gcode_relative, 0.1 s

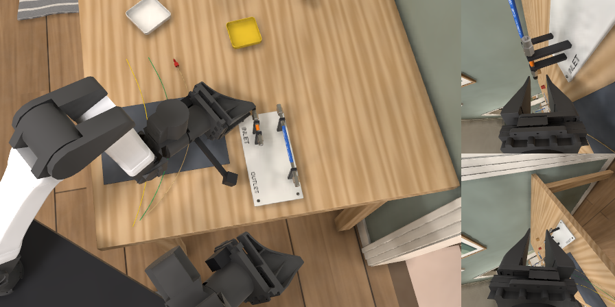R 309 -122 171, 86 -25 -43, -32 38 -87, 30. L 557 90 60, 93 -29 -24, -18 21 -96, 31. Camera 201 -80 912, 29 17 -94, 49 -87 -1

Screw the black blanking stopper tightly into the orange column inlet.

T1 G91 G1 X0.0 Y0.0 Z0.0 A0.0 B0.0 C0.0 S30.0
T2 G91 G1 X-8.0 Y5.1 Z7.5 A0.3 B0.1 C0.3 S43.2
